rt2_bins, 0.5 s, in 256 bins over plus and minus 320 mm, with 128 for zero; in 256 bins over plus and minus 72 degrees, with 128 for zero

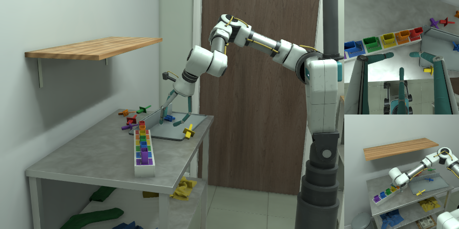R 612 103 135, 44 -22 -87, -47 -88 -1, 54, tips 0 -33 199, 29 17 200, -28 17 200. Base. Camera 292 1532 567, 20 -94 -27, -98 -21 1

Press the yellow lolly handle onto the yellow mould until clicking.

0 114 92 117 105 120 79 192 128 130 128 126 127 128 130 127 128 128 128 128
